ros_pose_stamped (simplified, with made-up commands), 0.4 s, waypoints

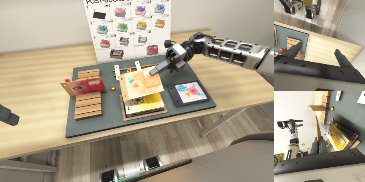R 401 -161 917, -25 93 -27, 25 -20 -95, 4. L 280 270 1000, 0 0 -100, 0 100 0, 110. Base. Head -15 54. Camera 110 -19 1247, 56 -15 -81, -26 -96 0
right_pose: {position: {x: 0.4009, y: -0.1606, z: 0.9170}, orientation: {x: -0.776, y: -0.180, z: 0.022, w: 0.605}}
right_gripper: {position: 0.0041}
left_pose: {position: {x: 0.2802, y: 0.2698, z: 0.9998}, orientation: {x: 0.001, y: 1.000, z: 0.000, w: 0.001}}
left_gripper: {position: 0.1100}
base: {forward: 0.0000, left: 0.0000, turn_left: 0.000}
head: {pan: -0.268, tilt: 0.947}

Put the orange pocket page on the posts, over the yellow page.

right_pose: {position: {x: 0.3773, y: -0.1630, z: 0.8881}, orientation: {x: -0.773, y: -0.088, z: 0.119, w: 0.617}}
right_gripper: {position: 0.0000}
left_pose: {position: {x: 0.2802, y: 0.2698, z: 0.9998}, orientation: {x: 0.001, y: 1.000, z: 0.000, w: 0.000}}
head: {pan: -0.265, tilt: 0.947}
